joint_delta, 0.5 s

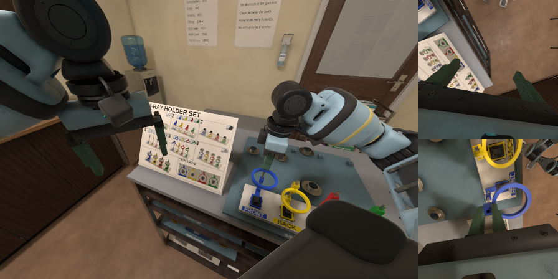R joints 90 71 -47 127 96 -110 14, 375 -344 1035, 0 1 -100, -65 76 0, 15. L joints 123 9 -66 91 101 -115 86, 432 5 1161, 0 0 -100, 0 100 0, 110. Torso joints 432. Base. Camera 178 -40 1357, 72 -37 -59, -45 -89 0

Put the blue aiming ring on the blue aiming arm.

R484504493506485517502493 B500500500
